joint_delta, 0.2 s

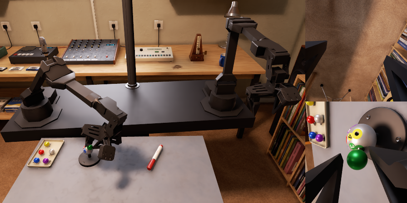R joints 53 47 59 -15 112 42, 357 -162 85, -18 -62 -76, -23 78 -58, 31. L joints 2 -5 100 -4 84 2, 396 473 233, 1 6 -100, 0 100 6, 66. Camera 977 30 682, -84 7 -54, 8 100 -1

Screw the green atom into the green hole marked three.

R500500500500500246500
